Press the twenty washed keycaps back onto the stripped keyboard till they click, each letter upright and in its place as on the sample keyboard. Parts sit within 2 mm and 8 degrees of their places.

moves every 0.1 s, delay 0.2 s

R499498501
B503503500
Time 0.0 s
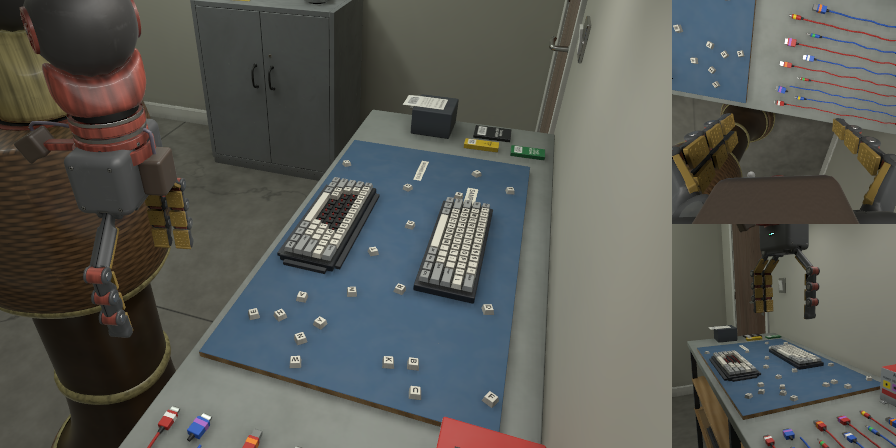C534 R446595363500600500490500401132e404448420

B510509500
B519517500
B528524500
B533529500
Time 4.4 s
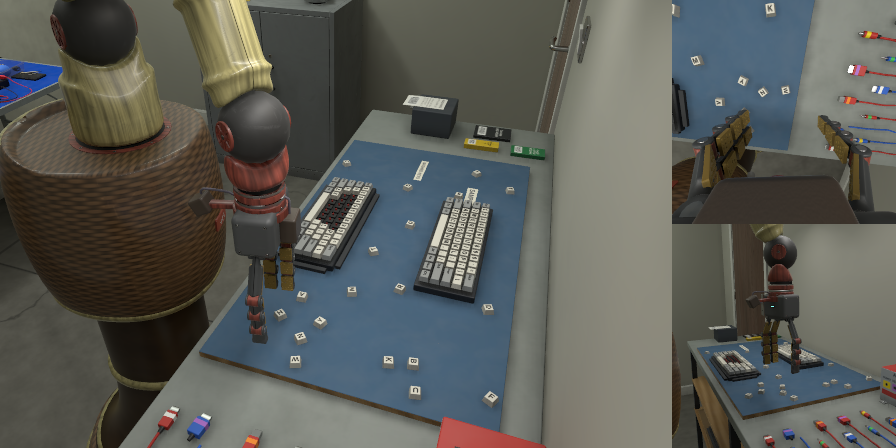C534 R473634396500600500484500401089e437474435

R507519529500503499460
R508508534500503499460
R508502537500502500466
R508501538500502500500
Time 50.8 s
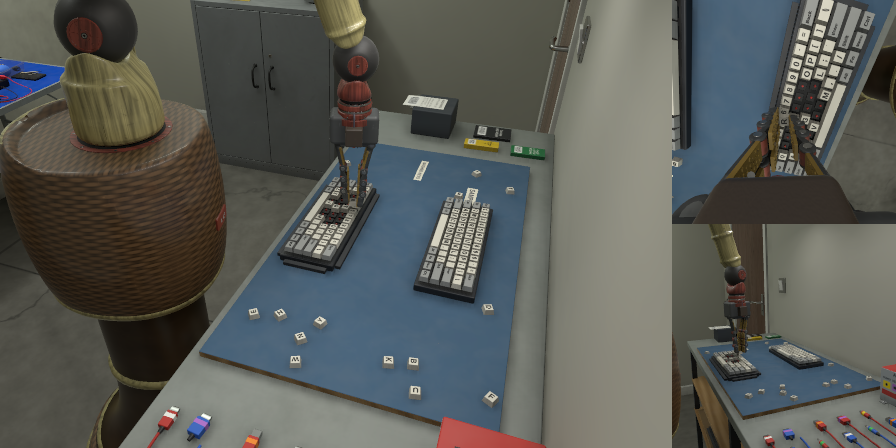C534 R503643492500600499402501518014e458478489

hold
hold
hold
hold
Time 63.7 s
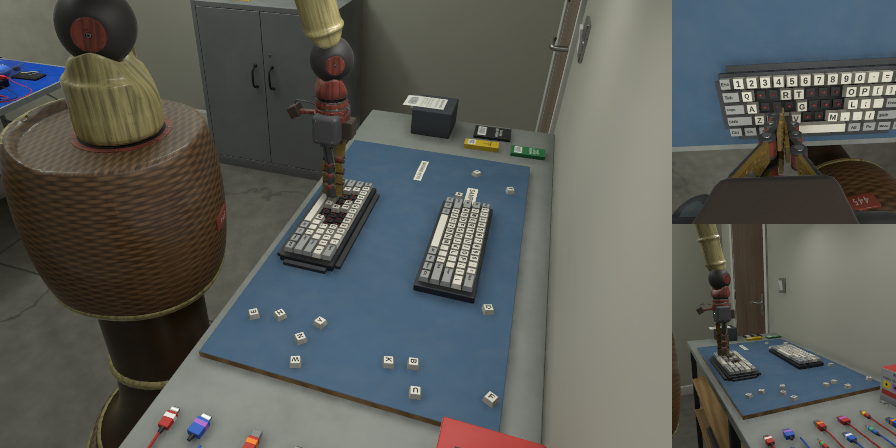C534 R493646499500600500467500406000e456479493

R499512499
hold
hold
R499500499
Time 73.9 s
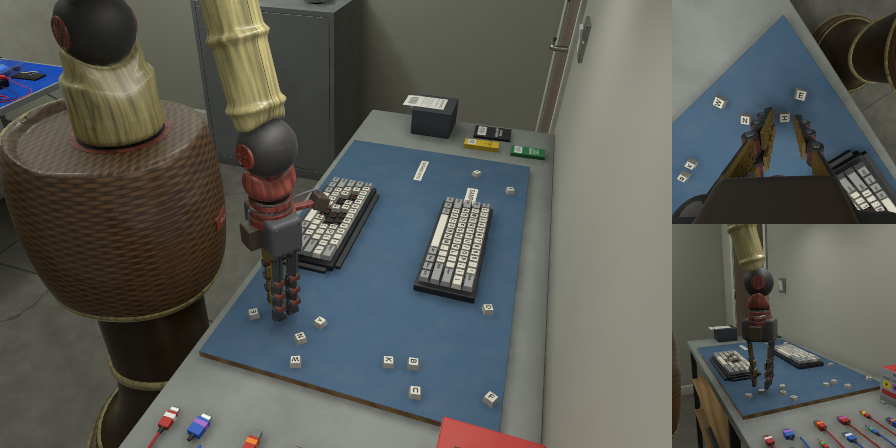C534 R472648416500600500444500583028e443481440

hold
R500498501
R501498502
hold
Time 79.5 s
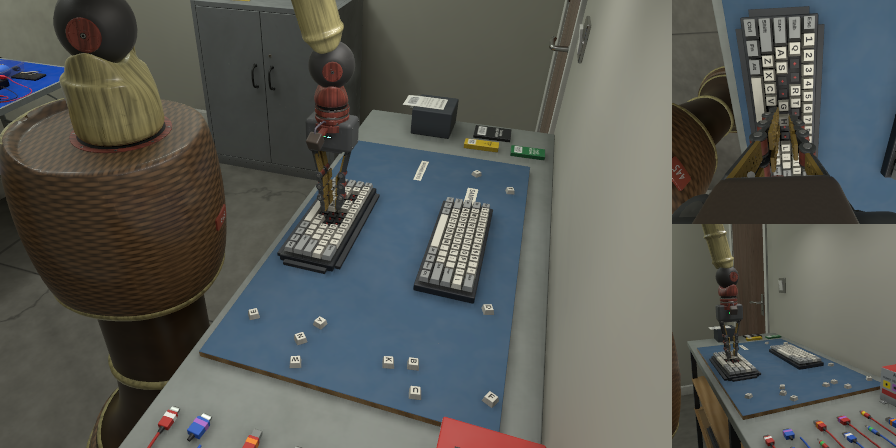C534 R494644486501600500594499467014e455477485

R499503499500500500510
R499502499500500500508
hold
hold
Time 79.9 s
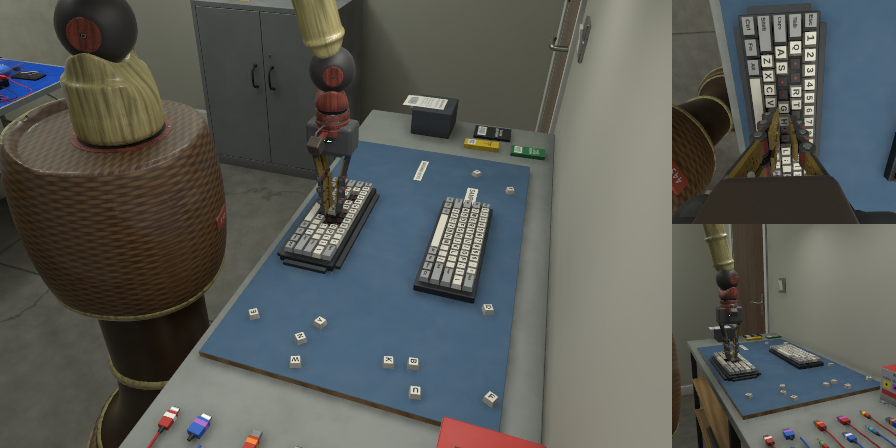C534 R494646486500600499594500467014e456479485

hold
hold
hold
hold
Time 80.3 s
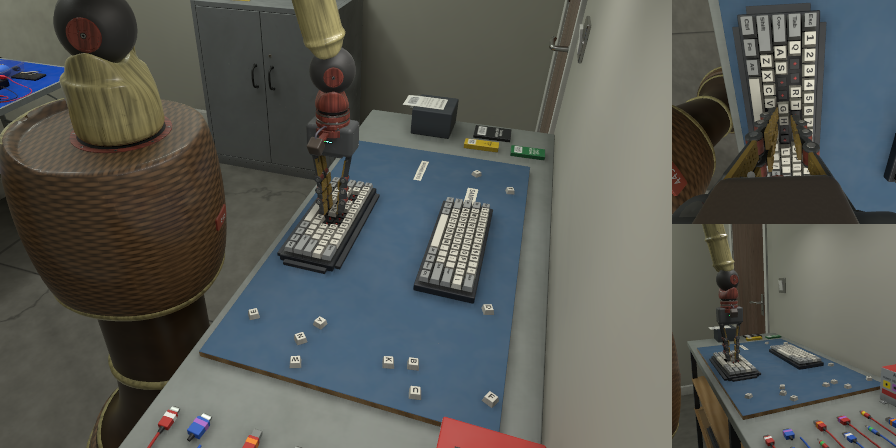C534 R494646486500600500594500467021e456479485

R498497499
R499495499501500500478
R500495499
hold
hold
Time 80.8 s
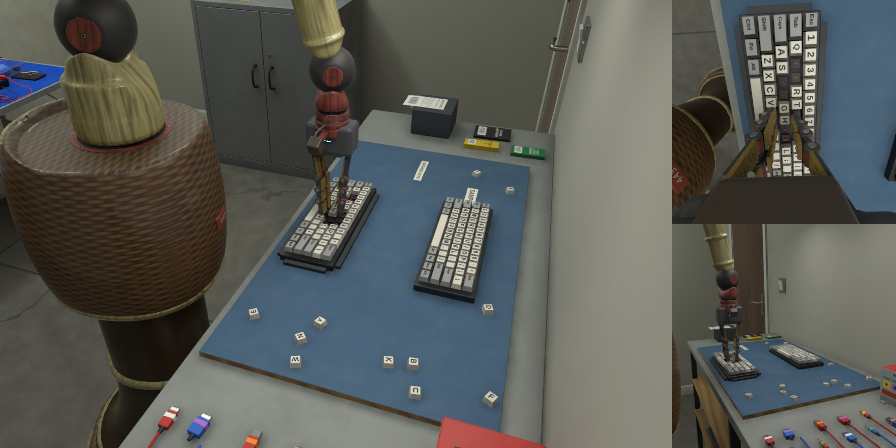C534 R494645486500600500594500467022e456478484

hold
hold
hold
hold
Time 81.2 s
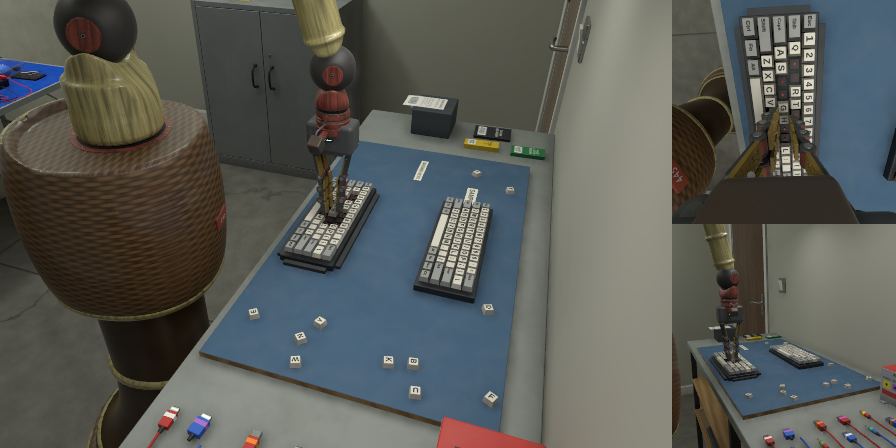C534 R494645486500600500594500467003e456478484

hold
R499502499
R499506499
R499510499
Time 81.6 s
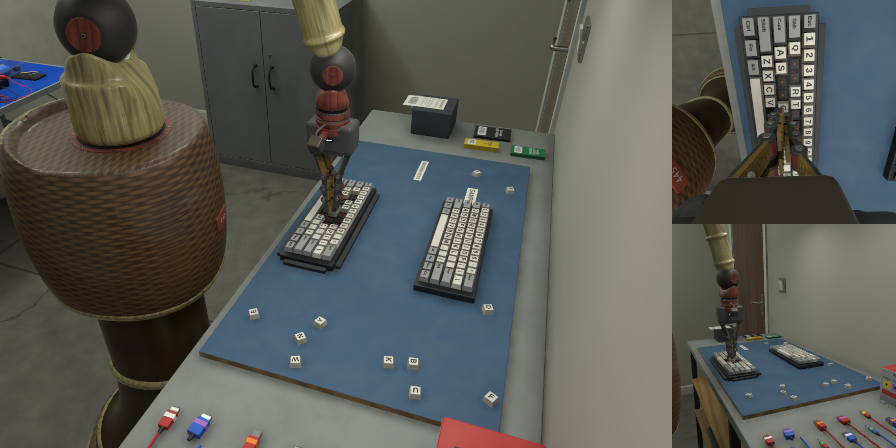C534 R494645486500600500594500467000e456478484

R499512499
R499512500
hold
hold
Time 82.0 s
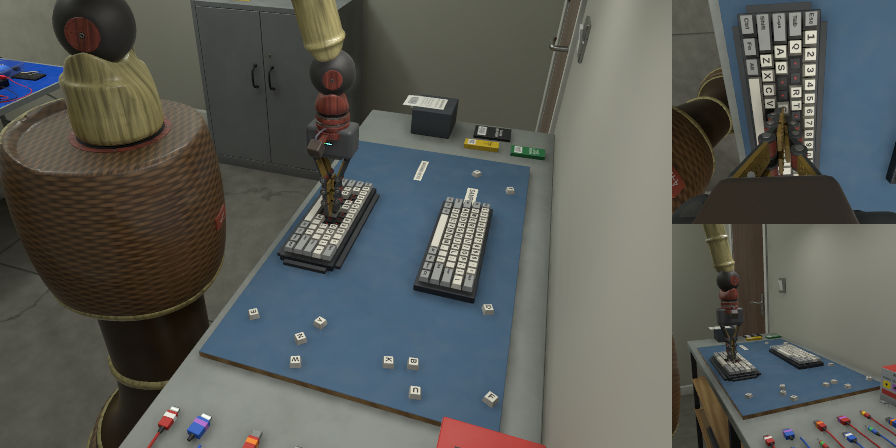C534 R494647486501600500594500467000e458480484

R499501499
R498491497499500500522
R498487486499502500500
R495487473500504499500
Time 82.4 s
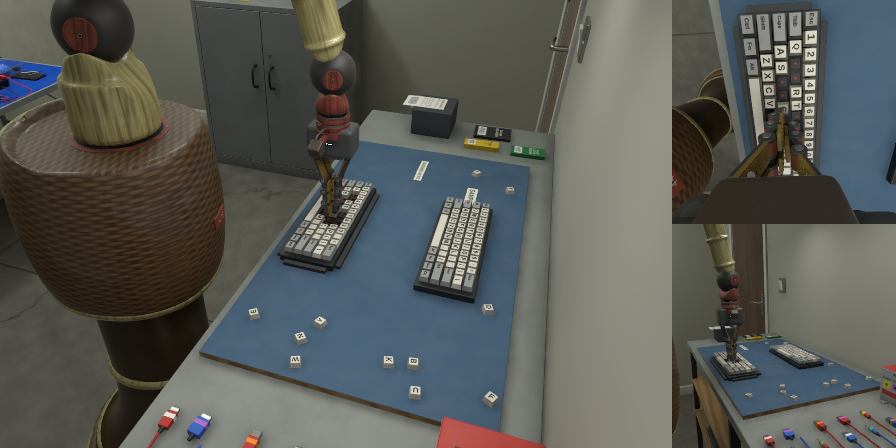C534 R494647486500600500594500467000e457479484

R493492456500506499500
R494495444500507500500
R495497439500508500500
R496498439499508500500
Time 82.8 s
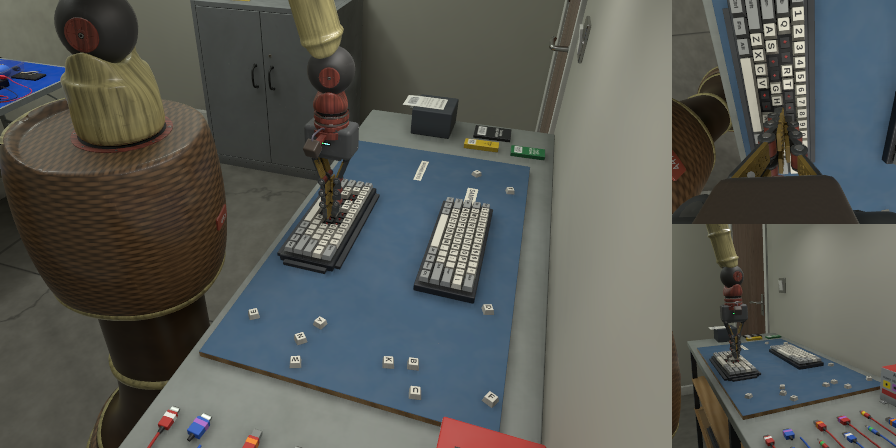C534 R493643473501600500592499461003e453476474

R495498439499508500500
R495498439499508500500
R495499439499508500500
R495501439499508501500
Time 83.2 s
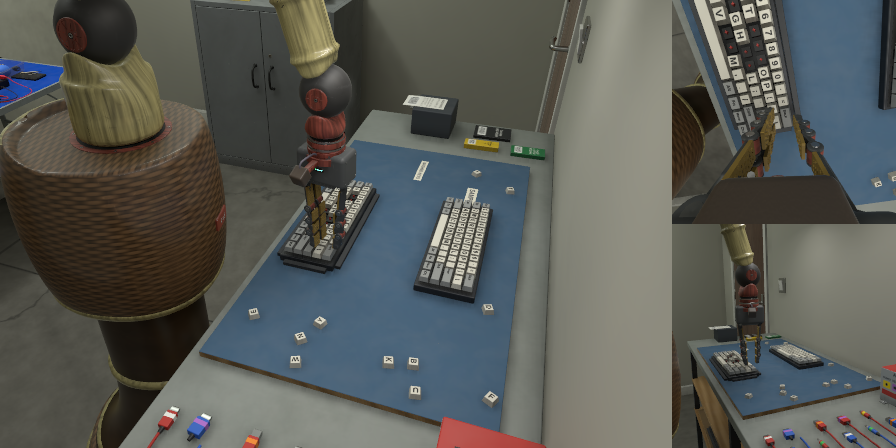C534 R492643447501600501587500450028e451477459

R495503439498508501500
R496507443498507500500
R497510458499506500500
R498511475499504500500
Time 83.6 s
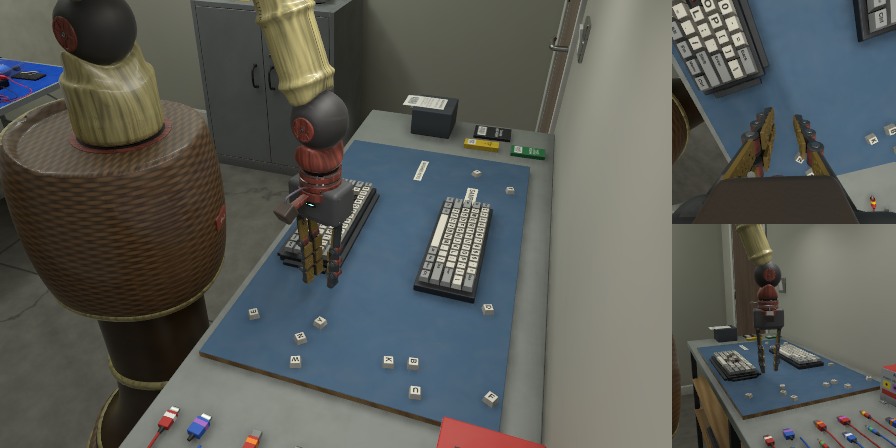C534 R490644421500600501581500441028e450482444

R499507490
hold
hold
hold
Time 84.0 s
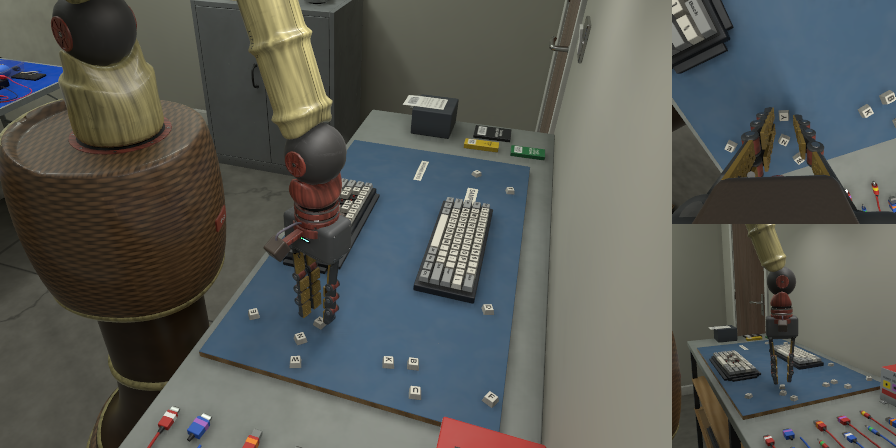C534 R489649411500600501578500437028e451485439

hold
hold
R500499501
hold
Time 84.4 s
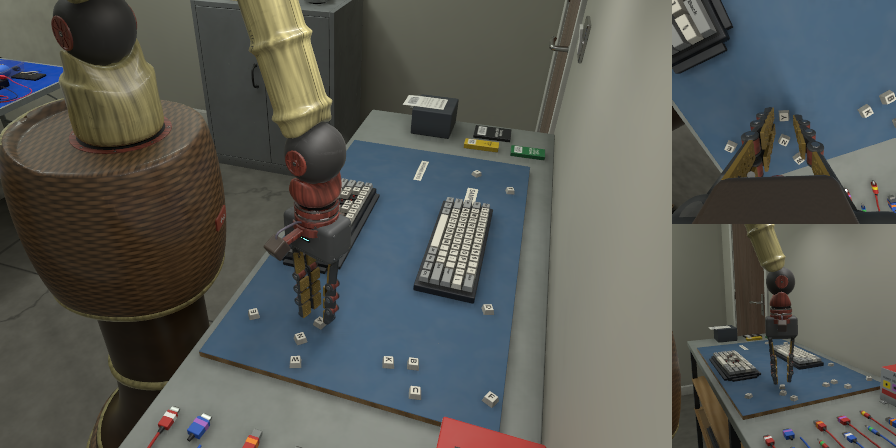C534 R489648412500600500578500437028e451485439

R500498502
hold
hold
hold
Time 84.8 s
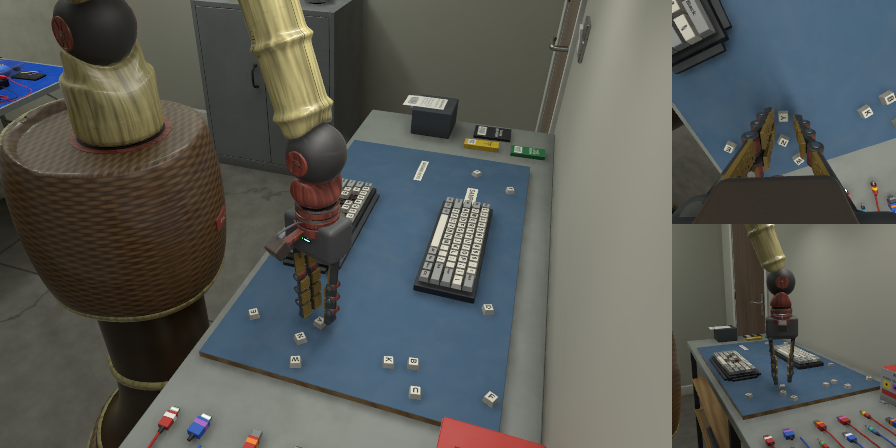C534 R490648412500600500578500437028e451485440

R499504501
R499509501
R498509501
R499505501500501500482
R499501501
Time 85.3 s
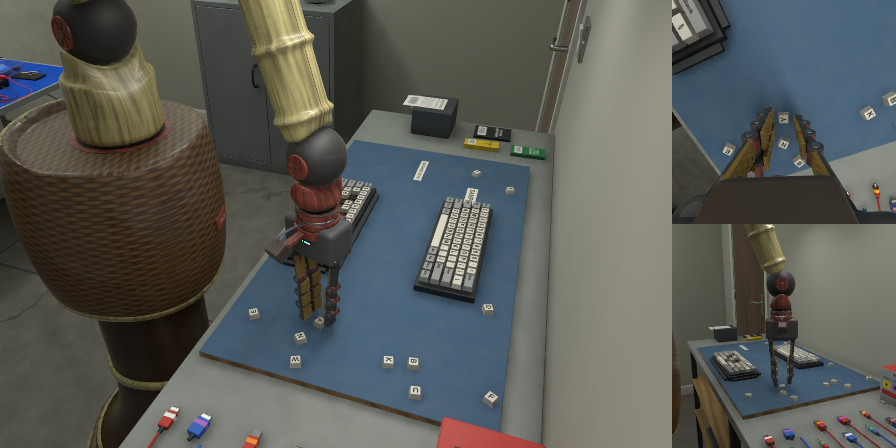C534 R490651412500600500578500437028e452488438

hold
hold
hold
R499499501
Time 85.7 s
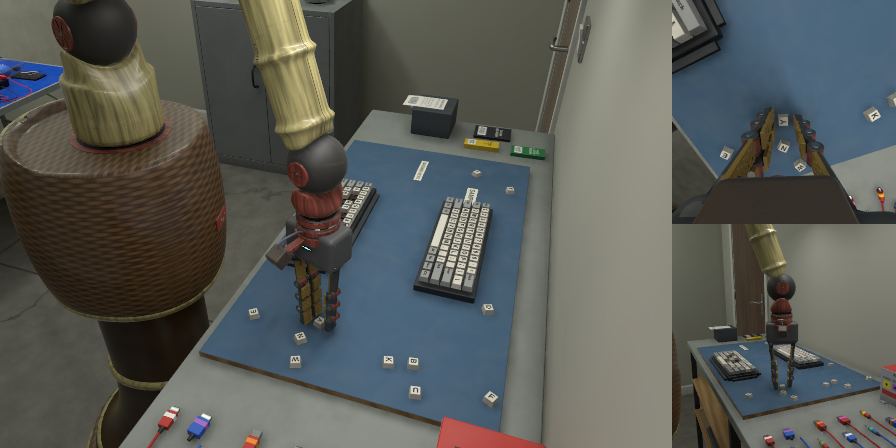C534 R490652412500600500577500436025e453488438

hold
hold
R499497502500501500495
R499489505500510500500
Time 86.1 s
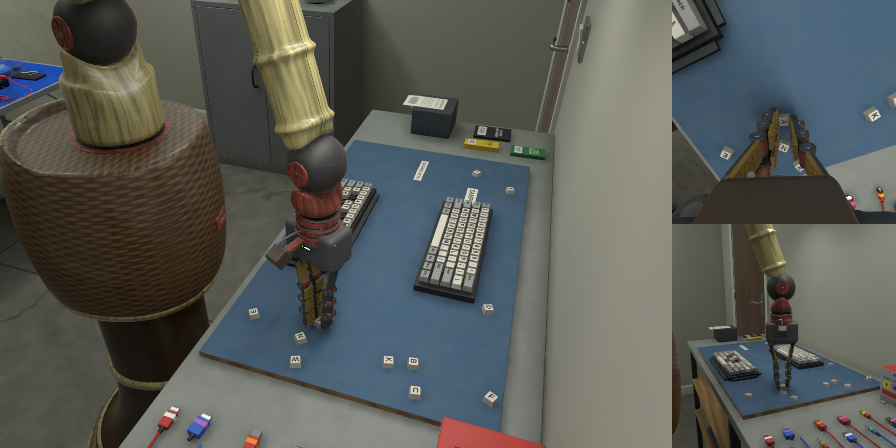C534 R490652412500600500577500436014e453488438

R500480510499522500500
R502476523499534500500
R504477536500543500500
R506483544501547500500
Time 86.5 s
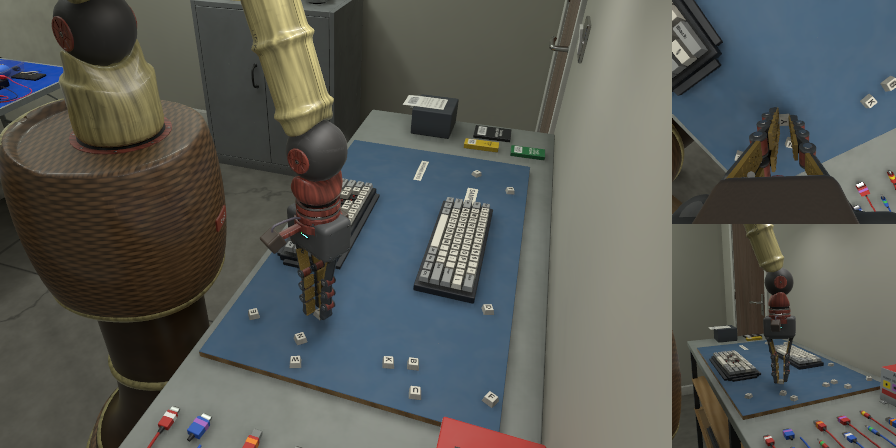C534 R490646416500600499555499417014e450483443

R506490546501548500500
R506496547501548500500
R506497547501548499500
R505498548501548499500
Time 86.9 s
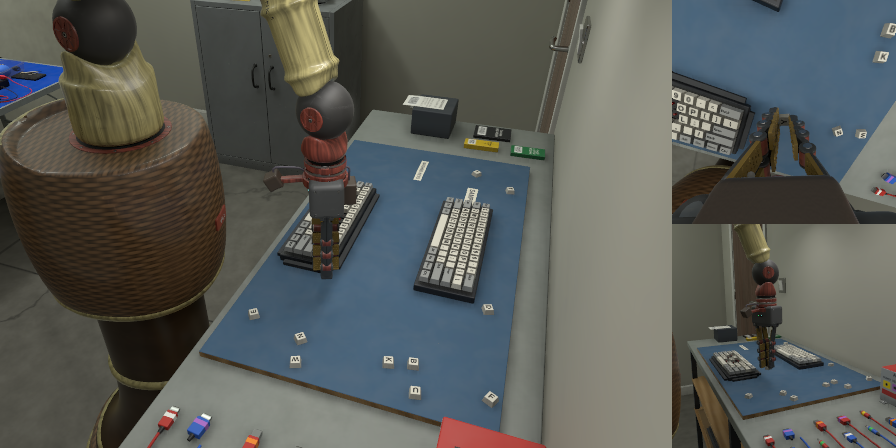C534 R493641435500600499489499401014e451478455

R505499548501548499500
R505500548501548500500
R506499547502548500500
R506499547502548499500
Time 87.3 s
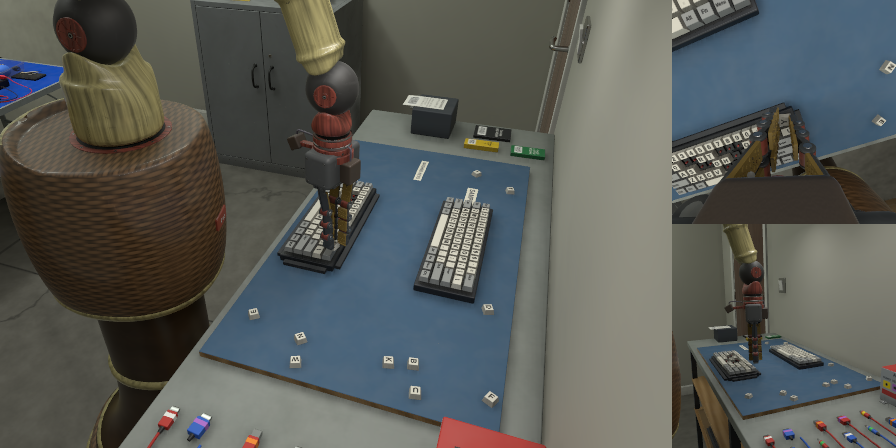C534 R495641455500600499428499431014e452476467

R505500547501548499500
R505502547501548500500
R505503545501546500500
R504504534501537499500
